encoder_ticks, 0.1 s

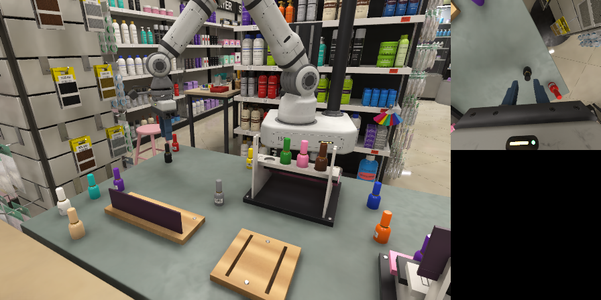R joints 53 32 107 0 42 -14, 374 -409 101, 0 1 -100, -63 -78 -1, 32. Torso joints 487. Base. Camera 1072 13 366, -88 -27 -38, -29 96 -1
2647,2411,3261,2053,2526,1889,32,487,0,0,2048

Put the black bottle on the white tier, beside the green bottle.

2650,2426,3259,2049,2509,1888,32,487,0,0,2048
